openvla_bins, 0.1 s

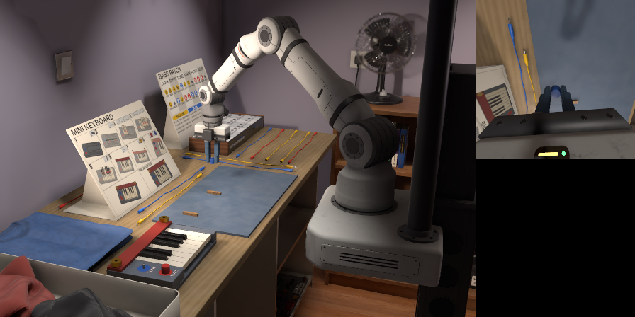R -86 2 1953, -1 94 33, 94 12 -33, 19. Base. Camera 718, 0 -95 -32

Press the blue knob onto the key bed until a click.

123 135 107 128 128 128 1 128 128 128
